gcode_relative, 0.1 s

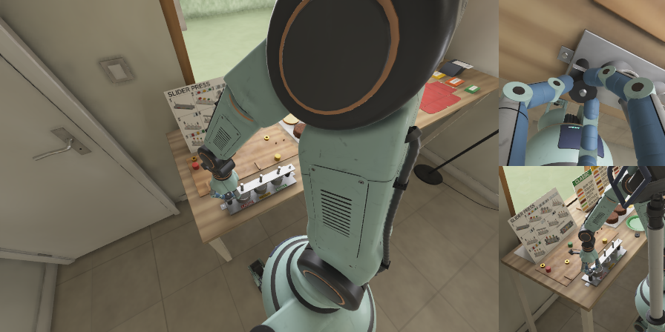R 315 106 91, 0 0 -100, -12 -99 0, 23, tips 0 -19 146, 20 -1 145, -9 19 145. Base. Head -30 55. Camera 35 174 670, 50 -29 -82, -50 -87 0

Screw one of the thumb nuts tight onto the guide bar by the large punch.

G91 G1 X0.0 Y0.0 Z0.0 A0.0 B0.0 C0.0 S8.4
M100 (thumb) 0.0 0.0 -1.0
M100 (index) -1.0 1.1 -1.0
M100 (middle) -0.1 -1.1 -1.0
